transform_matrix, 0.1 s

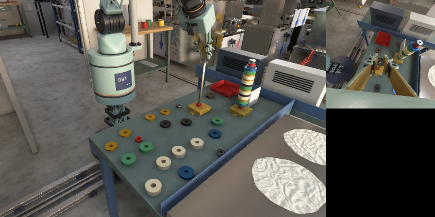R 651 145 315, -10 56 -82, 98 18 0, 21. Camera 1252 -669 609, -63 58 -52, 67 74 2
matrix: -0.147 0.984 -0.103 0.651 0.807 0.180 0.563 0.145 0.572 0.000 -0.820 0.315; gripper: 0.021

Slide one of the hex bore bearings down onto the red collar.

matrix: -0.147 0.984 -0.104 0.651 0.807 0.180 0.563 0.145 0.572 -0.001 -0.820 0.295
